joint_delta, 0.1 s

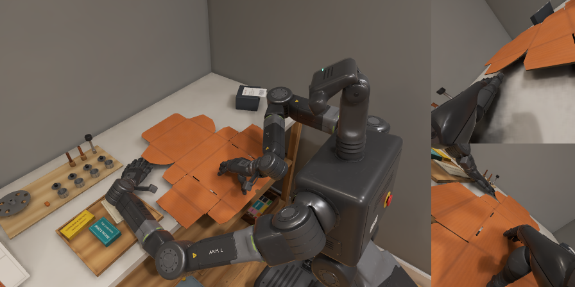R joints 97 6 -101 127 36 -109 117, 394 46 833, 25 1 -97, 97 1 25, 96, tips 15 -12 123, 21 106 124, 4 106 125, -13 107 122, -28 104 102. L joints 64 35 -39 59 92 -55 -51, 693 244 783, 23 -26 -94, -63 69 -34, 28, tips 56 -104 75, 26 -141 100, 5 -153 102, -17 -145 98, -39 -120 89. Torso joints 184. Base. Camera -68 613 1639, 53 -56 -64, -75 -66 -5

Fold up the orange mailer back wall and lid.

R499500499500499500500500t500500500i500500500m500500500r500500500l500500500 L496488488528474518541500t500500500i501498497r500500500l499497497 B500500500
